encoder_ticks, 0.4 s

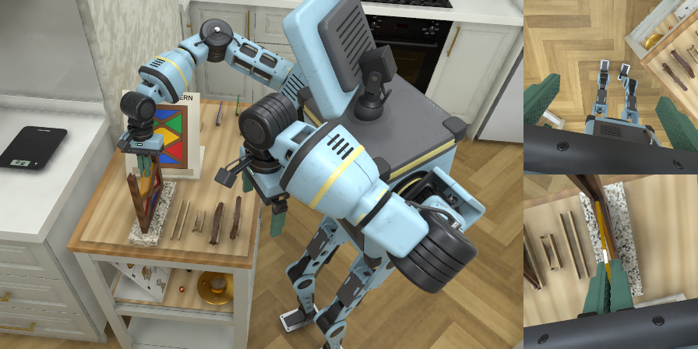R joints -44 134 47 87 120 -62 -32, 547 -314 1063, 11 18 -98, 86 -52 0, 3. L joints 146 30 -94 91 -53 105 -115, 402 141 1324, 1 -1 -100, 0 -100 1, 110. Torso joints 489. Base. Camera 647 580 1919, -34 -62 -71, -89 44 4
1549,3577,2580,3038,3416,1339,1686,3,3710,2394,982,3086,1441,3248,739,110,489,0,0,2048

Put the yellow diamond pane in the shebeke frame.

1544,3559,2584,3047,3417,1360,1677,0,3709,2394,982,3085,1441,3248,738,110,489,0,0,2048
